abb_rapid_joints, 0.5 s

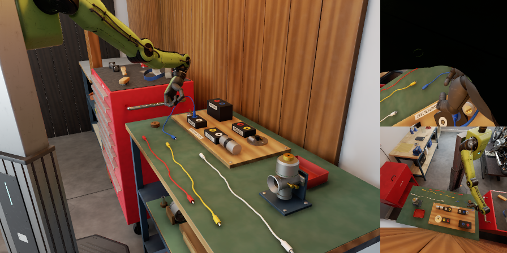R joints 46 11 32 -112 -87, 461 -319 114, -55 -61 -57, -19 76 -62, 10, tips 17 29 106, 18 65 108, 6 43 74, -10 41 66. Torso joints 881. Base. Camera -656 -901 518, 84 39 -38, 41 -91 -3
MoveAbsJ [46.5,10.9,31.9,-111.9,-87.4], vmax, fine, tool0;
g_MoveTo 10.4;
Set_thumb [17.3,28.7,105.9];
Set_index [17.7,64.8,107.5];
Set_middle [6.4,43.5,73.9];
Set_ring [-9.9,40.5,66.1];
Set_torso [881.1];
Set_base [0.0,0.0,0.0];

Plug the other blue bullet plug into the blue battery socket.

MoveAbsJ [45.4,9.8,21.9,-111.9,-104.7], vmax, fine, tool0;
g_MoveTo 10.9;
Set_thumb [17.7,29.2,106.3];
Set_middle [6.4,43.5,74.1];
Set_ring [-9.9,40.6,65.3];
